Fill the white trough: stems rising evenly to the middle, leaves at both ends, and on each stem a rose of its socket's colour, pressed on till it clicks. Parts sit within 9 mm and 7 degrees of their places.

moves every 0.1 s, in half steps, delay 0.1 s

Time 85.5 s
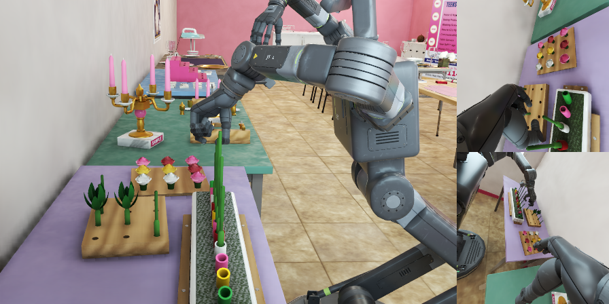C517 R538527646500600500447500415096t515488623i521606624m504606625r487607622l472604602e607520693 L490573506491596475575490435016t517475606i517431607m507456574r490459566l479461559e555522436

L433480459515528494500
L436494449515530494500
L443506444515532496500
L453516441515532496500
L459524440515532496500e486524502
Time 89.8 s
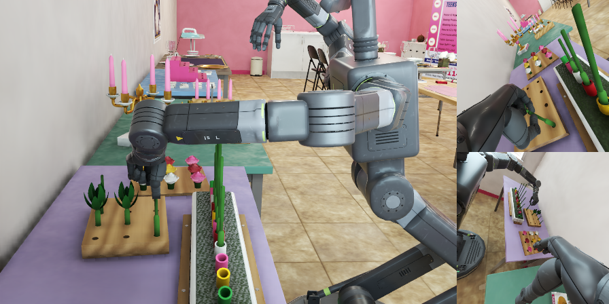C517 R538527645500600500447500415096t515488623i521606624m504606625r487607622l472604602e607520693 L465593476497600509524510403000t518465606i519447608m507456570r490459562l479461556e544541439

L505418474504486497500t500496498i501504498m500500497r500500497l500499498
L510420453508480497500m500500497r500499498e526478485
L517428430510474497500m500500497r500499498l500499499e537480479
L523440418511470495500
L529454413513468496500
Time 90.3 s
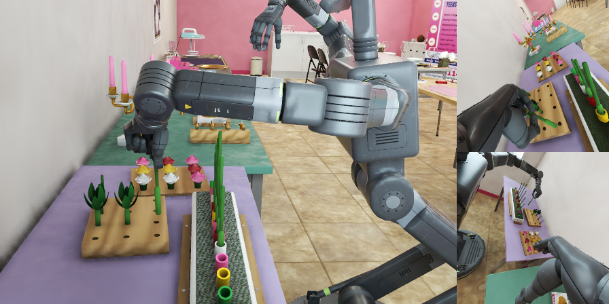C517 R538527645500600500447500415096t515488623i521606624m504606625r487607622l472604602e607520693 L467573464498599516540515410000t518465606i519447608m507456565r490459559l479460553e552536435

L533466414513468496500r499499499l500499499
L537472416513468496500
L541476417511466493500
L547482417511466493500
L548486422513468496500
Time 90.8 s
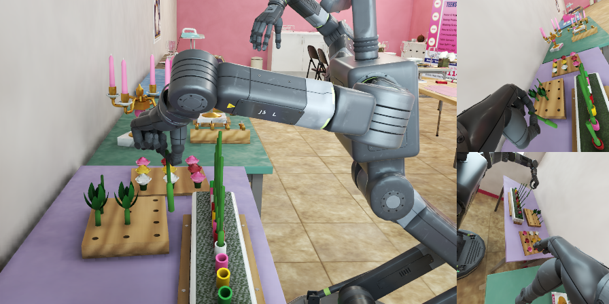C517 R538527645500600500447500415096t515488623i521606624m504606625r487607622l472604602e607520693 L476565444496597525564522426000t518465606i519447608m507456565r490458558l478459552e564539429

L555490420513468496500
L563492419511468495500
L568500424511470495500
L565506436509476495500
L555514453506482497500
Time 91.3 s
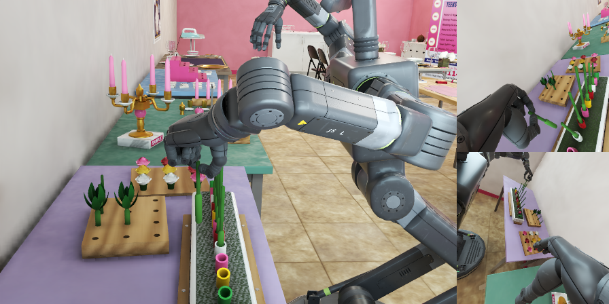C517 R538527645500600500447500415096t515488623i521606624m504606625r487607622l472604602e607520693 L491563423491594534583526451000t518465606i519447608m507456565r490458558l478459552e581545424

L542520471504488499500
L527532491502492498500
L511540506500496498500e524518501
L502540512e516516502
L498532512e510510503
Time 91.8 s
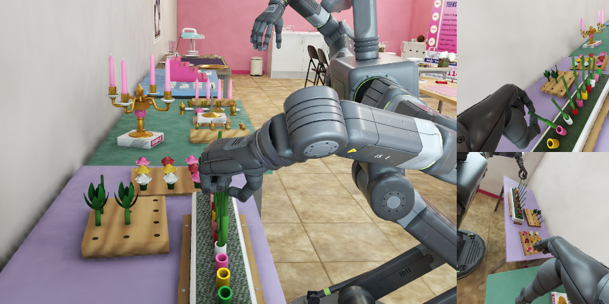C517 R538527645500600500447500415096t515488623i521606624m504606625r487607622l472604602e607520693 L501570416489592537589526462000t518465606i519447608m507456565r490458558l478459552e591550424

L497516508e506504503
hold
hold
hold
L500498502
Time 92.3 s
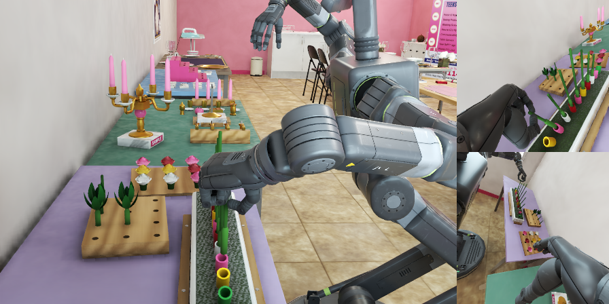C517 R538527645500600500447500415096t515488623i521606624m504606625r487607622l472604602e607520693 L501575417489592537589526462000t518465606i519447608m507456565r490458558l478459552e593552424

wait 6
L498500502
L496502501
L496502501
L496502501
L496502501
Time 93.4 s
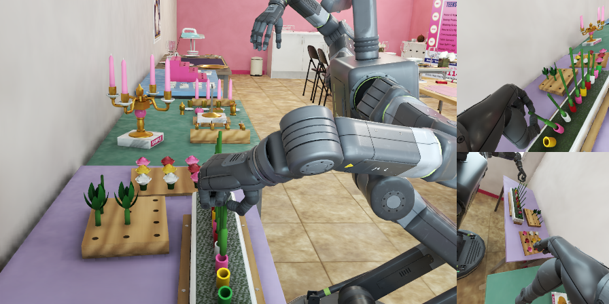C517 R538527645500600500447500415096t515488623i521606624m504606625r487607622l472604602e607520693 L501576418489592537589526462000t518465606i519447608m507456565r490458558l478459552e592552424

L498504502
L499504504
L499504504
L499504504
L499504504
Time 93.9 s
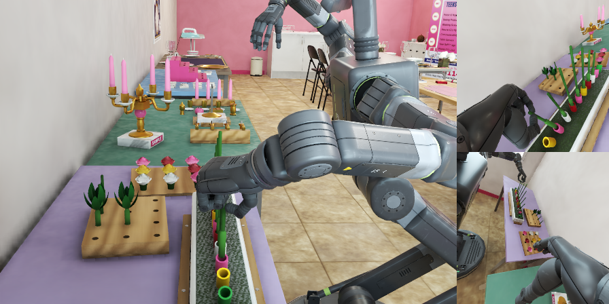C517 R538527645500600500447500415096t515488623i521606624m504606625r487607622l472604602e607520693 L500577418489592537589526462000t518465606i519447608m507456565r490458558l478459552e592552424

L499506504
L499508504
L499508504
L499508506
L499508506
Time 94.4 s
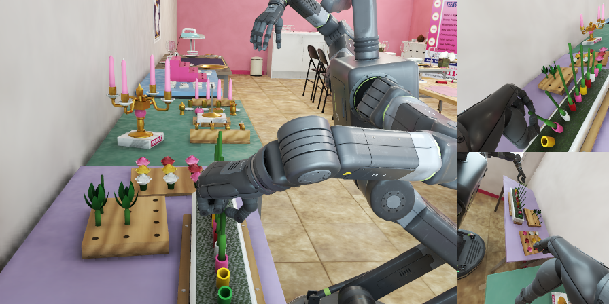C517 R538527645500600500447500415096t515488623i521606624m504606625r487607622l472604602e607520693 L500579418489592537589526462000t518465606i519447608m507456565r490458558l478459552e593552424

L499508506
L499508506498500502500
L499508506
L499508506
L499508506
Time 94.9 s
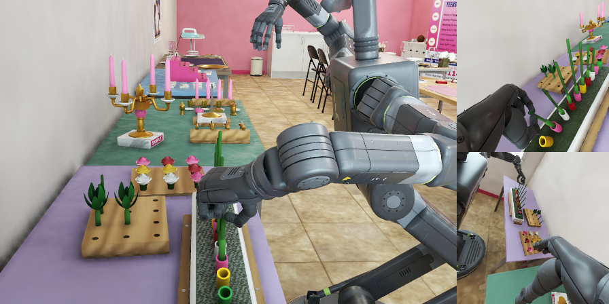C517 R538527645500600500447500415096t515488623i521606624m504606625r487607622l472604602e607520693 L500582420488593536589526462000t518465606i519447608m507456565r490458558l478459552e594553424

L499508506
L499510504
L499508504
hold
hold
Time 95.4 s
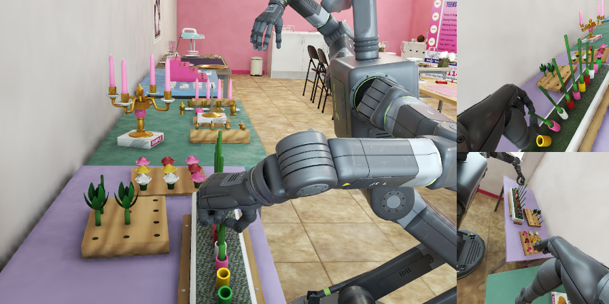C517 R538527645500600500447500415096t515488623i521606624m504606625r487607622l472604602e607520693 L500585421488593536589526462000t518465606i519447608m507456565r490458558l478459552e595553424

hold
hold
hold
L498498502
L498498504
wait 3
Lt501498499i500502499
Lt500499500i500501500
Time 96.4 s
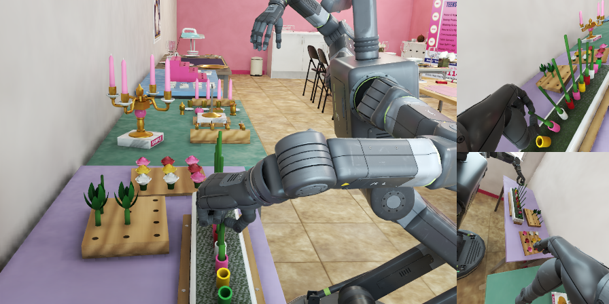C517 R538527645500600500447500415096t515488623i521606624m504606625r487607622l472604602e607520693 L500585421488593536589526462000t517465606i519447608m507456565r490458558l478459552e595553424

Lt500501500i500499500
Lt500502500i500498500
Lt500503500i500498499
Lt500503501i500497500
Lt500507501i499490500m500500503r500500502l500500502
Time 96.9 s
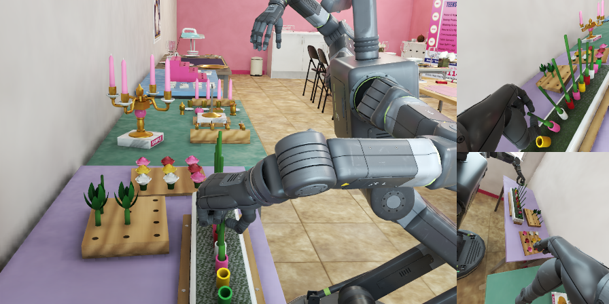C517 R538527645500600500447500415096t515488623i521606624m504606625r487607622l472604602e607520693 L500585421488593536589526462002t517468606i519445608m507456565r490458558l478459552e595553424

Lt499510501i498487500m500500506r500500504l500500503
Lt499506501m500500506r500500504l501502505
Lt500501499m499500506r500500503l501502504
Lr500500502l500500502
Lr500500502l500500502
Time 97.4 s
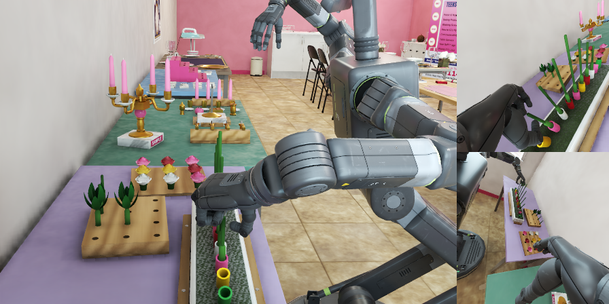C517 R538527645500600500447500415096t515488623i521606624m504606625r487607622l472604602e607520693 L500585421488593536589526462017t517476607i517431608m506456573r490458562l479461558e595553424

Lm500500501
hold
L498498500r500501501
hold
L500490498r500501501
L501474494r500501501
L497458492498498500500
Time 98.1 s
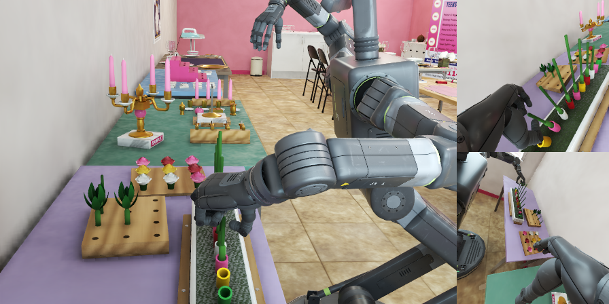C517 R538527645500600500447500415096t515488623i521606624m504606625r487607622l472604602e607520693 L500584421488593536589526462016t517475606i517431608m506456574r490459565l478461559e595553424

L489450494
L475454505498498498500
L459464523498496498500
L442478541496496499500
L430492557494496499500
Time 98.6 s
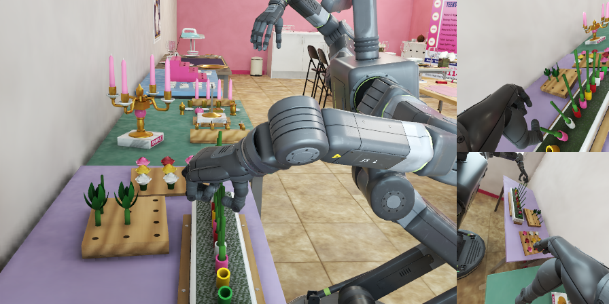C517 R538527645500600500447500415096t515488623i521606624m504606625r487607622l472604602e607520693 L495573421488593534590525463016t517475606i517431608m506456574r490460566l478461559e590550424

L427500569492494499500
L426506575492492499500
L427510579494490499500
L429512582492490499500
L431514582492490499500e448476511
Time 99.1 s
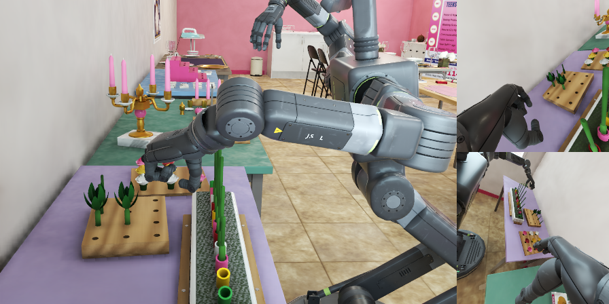C517 R538527645500600500447500415096t515488623i521606624m504606625r487607622l472604602e607520693 L476574439488595528592521467016t517475606i517431608m506456574r490460566l478461559e578545425

L433516582492490499500e442472515
L435516584492490499500e439470520
L437518585490490499500e434474524
L438516587490490499500e432474529
L440518587490490499500e429472537
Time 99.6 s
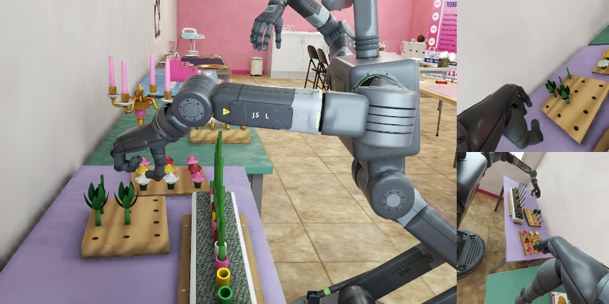C517 R538527645500600500447500415096t515488623i521606624m504606625r487607622l472604602e607520693 L458579460488597519595517474016t517475606i517431608m506456574r490460566l478461559e562538430

L440516589492490499500e426468545
L444516590492490499500e426468555
L446518590492490499500e424472561
L446518590492492499500e425476567
L448518592492492499500
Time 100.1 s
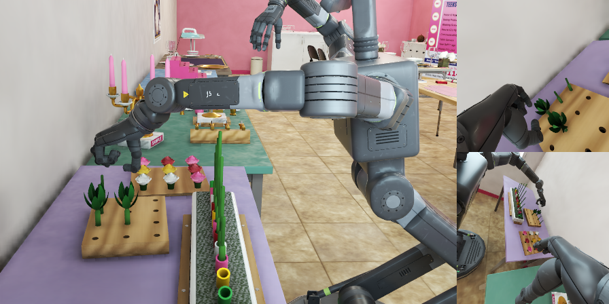C517 R538527645500600500447500415096t515488623i521606624m504606625r487607622l472604602e607520693 L442584484489599510597513481016t517475606i517431608m506456574r490460566l478461559e542530442

L452520591492492499500
L454520591494492499500
L456522587494492499500
L464524576e452506576
L474526559496496501500e465504564
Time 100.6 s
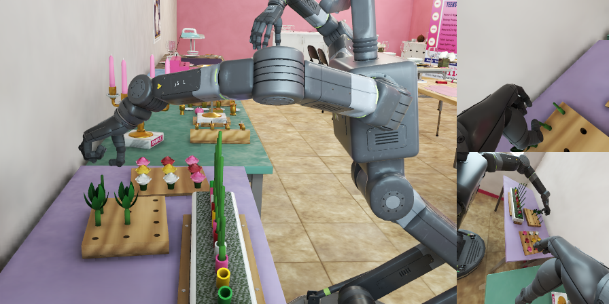C517 R538527646500600500447500415096t515488623i521606624m504606625r487607622l472604602e607520693 L428590508490599503599510488016t517475606i517431608m506456574r490460566l478461559e524529464

L485526538
L493526519
L498522504
hold
L502500498
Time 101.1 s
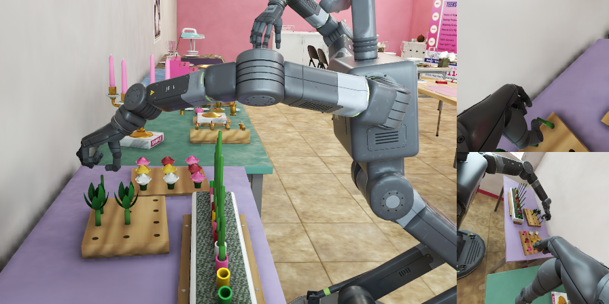C517 R538527646500600500447500415096t515488623i521606624m504606625r487607622l472604602e607520693 L424598517490599501599510489016t517475606i517431608m506456574r490460566l478461559e518531474

hold
L502498498
hold
hold
L503498494
hold
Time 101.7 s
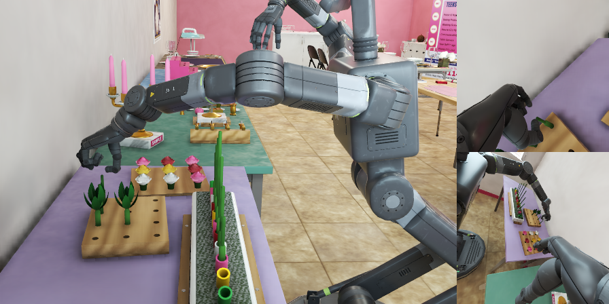C517 R538527646500600500447500415096t515488623i521606624m504606625r487607622l472604602e607520693 L424598517490599501599510489016t517475606i517431608m506456574r490460566l478461559e518531474

hold
hold
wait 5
L504514499t500496500i500504500
L506528497t500495500i500505500
L506532497500500498500i500505500
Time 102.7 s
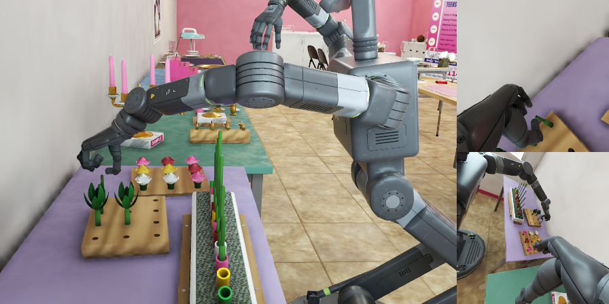C517 R538527646500600500447500415096t515488623i521606624m504606625r487607622l472604602e607520693 L424600517490599501599510489013t517473606i517433608m506456574r490460566l478461559e518532473

L506526499i500505500
L504514501t500499500i501505500
Lt500498500i501505500
Lt500497500i500505500
Lt500496500i500505500
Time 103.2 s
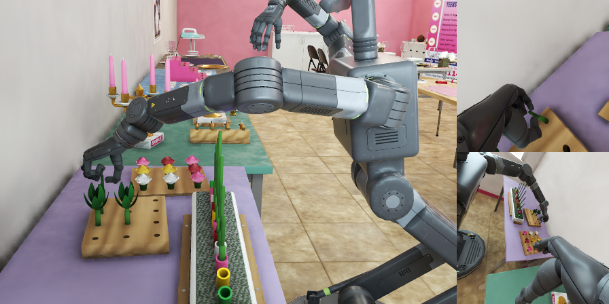C517 R538527646500600500447500415096t515488623i521606624m504606625r487607622l472604602e607520693 L425605517490600501599510489005t517469606i518441608m506456574r490460566l478461559e517535473

Li500505500
Lt500497500i501505499
Lt500497500i501505499
Lt500501499i500501499
Lt500499498i500502498m500500499r500500499l501500499
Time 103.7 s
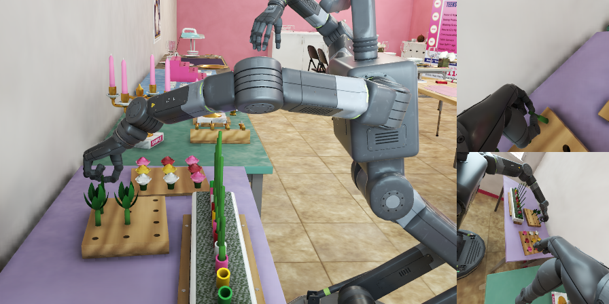C517 R538527646500600500447500415096t515488623i521606624m504606625r487607622l472604602e607520693 L425605517490600501599510489000t517465607i519446608m506456574r490460566l478461559e517535473

L502494498t501497498i501503498m500500497r500500497l501500497
L502478498
L502458498i501504499m500500497r500500497l500500497
L502438498498502500500t500497499i500504499m500500497r500500497e508468499
L508424497496504499500t500496499m500500497l500499498e510460497
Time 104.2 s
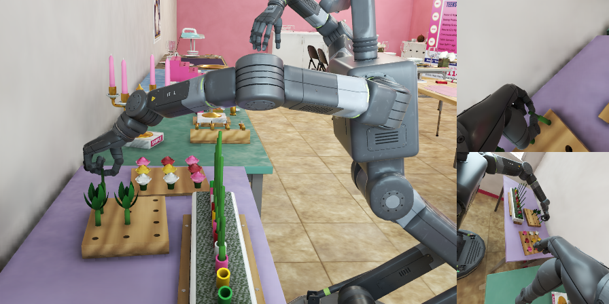C517 R538527646500600500447500415096t515488623i521606624m504606625r487607622l472604602e607520693 L425599517490600501599510489000t518465606i520447608m506456570r490460562l479460556e518533473

L528416502494510497500m500500497r500499497l501499498e518452488
L550418504491518495500
L571428509487524494500m500500497r500499498l500499498
L587440511485526492500
L597454513483528492500
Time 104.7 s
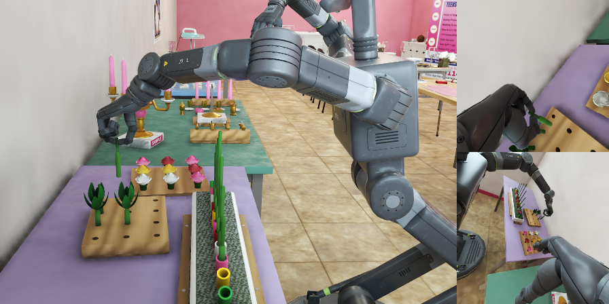C517 R538527646500600500447500415096t515488623i521606624m504606625r487607622l472604602e607520693 L437579519493600493596505474000t517465606i519447608m506456566r490459558l479459553e524521468

L603466513481532491500t501496498m500499499r500499499e538464469
L605476514481532491500e538466473
L605482514481530489500e536472474
L607488512483530490500e533478476
L609492512483530490500e533478478
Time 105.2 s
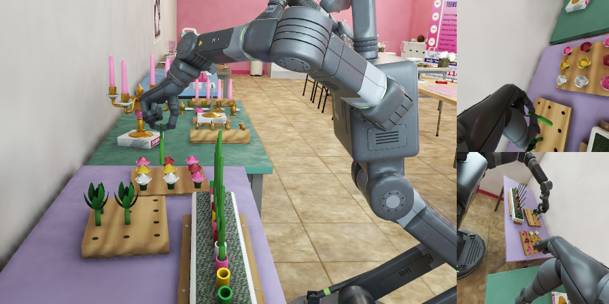C517 R538527646500600500447500415096t515488623i521606624m504606625r487607622l472604602e607520693 L464572522496597478585491449000t517465606i519447608m506455564r490458557l478459552e534512460

L608500510483528492500e529484480
L606506508485526492500e527488481
L589514501489520493500e522494483
L569522495493514495500
L542534487497508496500
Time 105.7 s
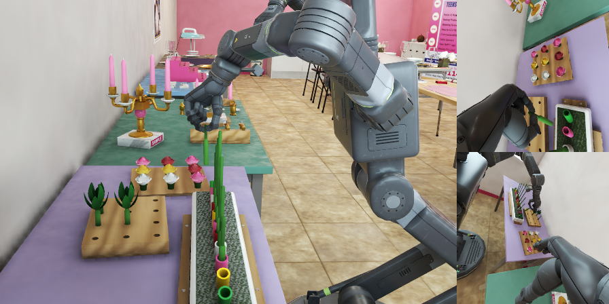C517 R538527646500600500447500415096t515488623i521606624m504606625r487607622l472604602e607520693 L490573524496594466571479433000t518465606i519447608m506455564r490458557l478459552e542508454

L520542482498504498500
L507542481
L504534484
L501518490500500498500
hold
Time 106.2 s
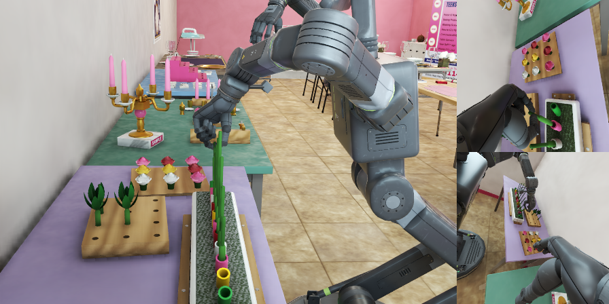C517 R538527646500600500447500415096t515488623i521606624m504606625r487607622l472604602e607520693 L494583520496593465569477431000t518465606i519447608m506455564r490458557l478459552e543513450

hold
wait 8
L500502498
hold
L498504498
hold
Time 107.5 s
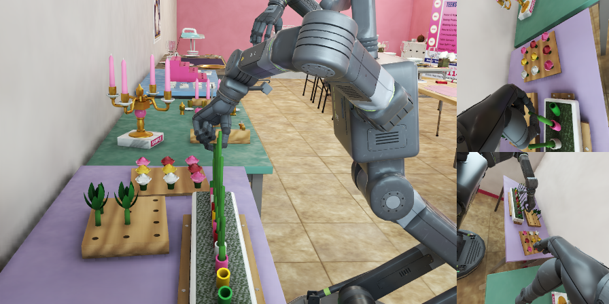C517 R538527646500600500447500415096t515488623i521606624m504606625r487607622l472604602e607520693 L494584520496594465569477431000t518465606i519447608m506455564r490458557l478459552e543513450

L501502496
L501504496
L501504496
L501504496
L501504496
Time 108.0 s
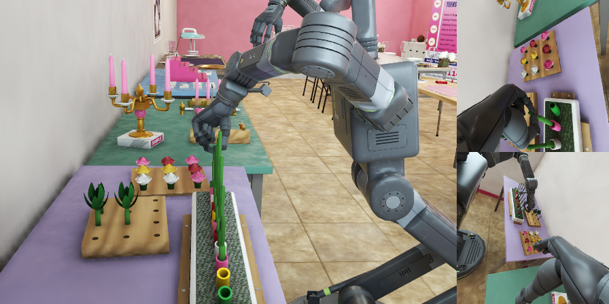C517 R538527646500600500447500415096t515488623i521606624m504606625r487607622l472604602e607520693 L494585519496594465569477431000t518465606i519447608m506455564r490458557l478459552e543514450

L501506496
L501506494e502496500
L503508494
L503508494500500502500
L503510494
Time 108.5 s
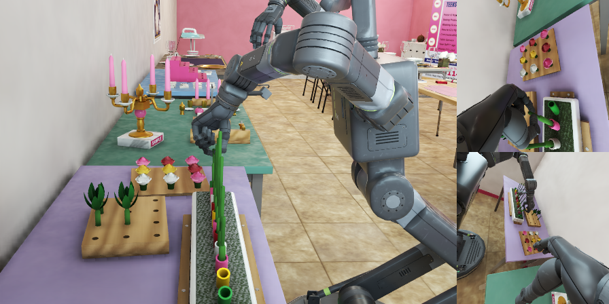C517 R538527646500600500447500415096t515488623i521606624m504606625r487607622l472604602e607520693 L494587518496593465569477431000t518465606i519447608m506455564r490458557l478459552e543513449

L501508494
L501508494e499516490
L503508492502500502500e502522486
L503508492e502524486
L501508494
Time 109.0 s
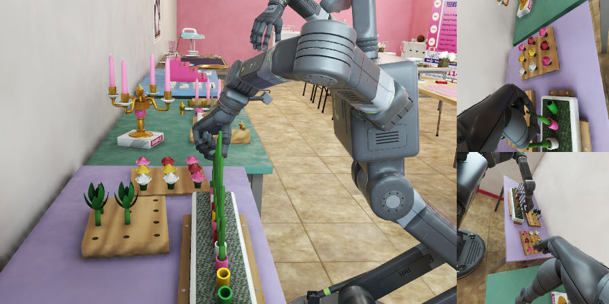C517 R538527646500600500447500415096t515488623i521606624m504606625r487607622l472604602e607520693 L494590517495594465569478431000t518465606i519447608m506455564r490458557l478459552e543517447

L501510494
L501508494
L501508494
hold
L502502498
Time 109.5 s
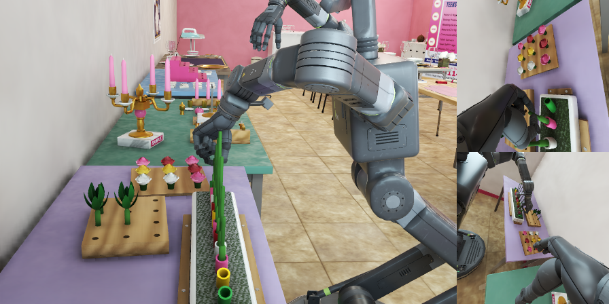C517 R538527646500600500447500415096t515488623i521606624m504606625r487607622l472604602e607520693 L494592516495594465569478431000t518465606i519447608m506455564r490458557l478459552e543520446

hold
hold
Lt501497499
Lt500499499i500501499
Lt500501500i500499500
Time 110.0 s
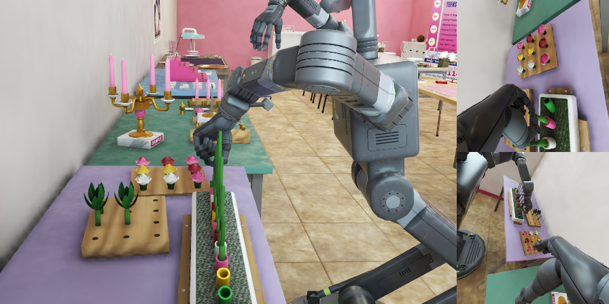C517 R538527646500600500447500415096t515488623i521606624m504606625r487607622l472604602e607520693 L495593516495594465569478431000t518465606i519447608m506455564r490458557l478459552e543520446

Lt500501500
Lt500502500i500498500
Lt500503500i500498500
Lt500505501i499494500m500500501r500500501l500500501
Lt499509501i498488500m500501505r500501504
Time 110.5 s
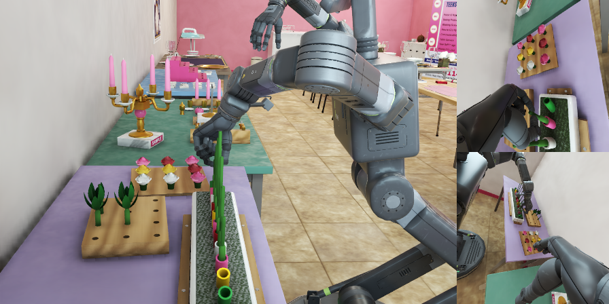C517 R538527646500600500447500415096t515488623i521606624m504606625r487607622l472604602e607520693 L494593516495594465569478431003t518468606i519444608m506455564r490458557l478459552e543520446

Lt499509501i498488499m500500506l501503503
Lt500504499m500500506r500500504l501502504
Lt500500499m500500505r500499503l500501502
Li500499500r500500502l500500502
Lt500499500r500500502l500500502
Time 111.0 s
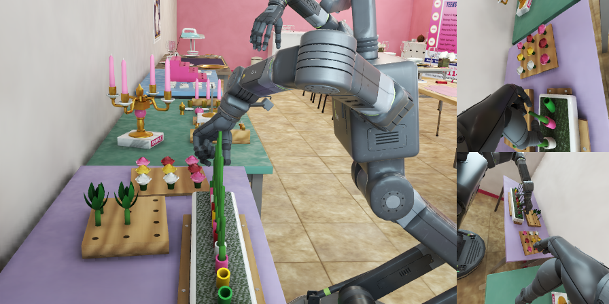C517 R538527646500600500447500415096t515488623i521606624m504606625r487607622l472604602e607520693 L495593516495594465569478431017t517476606i517431608m506456573r490458563l479461556e543520446

Lm500500501
L500498500r500501501l500500502
L500496500r500501501
L500494500
L501482504
L498468512r500500501
L486456518500496502500
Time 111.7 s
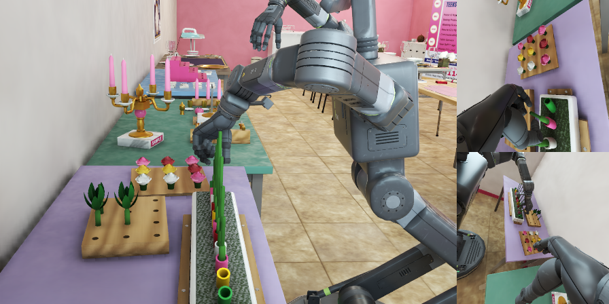C517 R538527646500600500447500415096t515488623i521606624m504606625r487607622l472604602e607520693 L494591516495594465569478431017t517475606i517431608m506456574r490460565l478461559e543519446

L469454518499490504500
L442456513501484506500
L418460508503478510500e475478539
L405472500502472512500e471484541
L400480491502468514500e469492540
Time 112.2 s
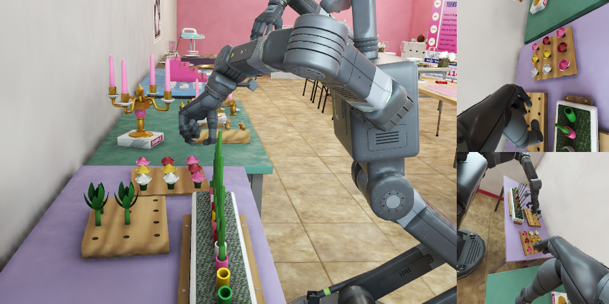C517 R538527646500600500447500415096t515488623i521606624m504606625r487607622l472604602e607520693 L483580520495594465577482439017t517475606i517431608m506456574r490460566l478461559e539514453

L403492483502466514500e469498538
L406498478502466514500
L411506472502466514500
L412514466502466514500
L414522461502466514500e470520532
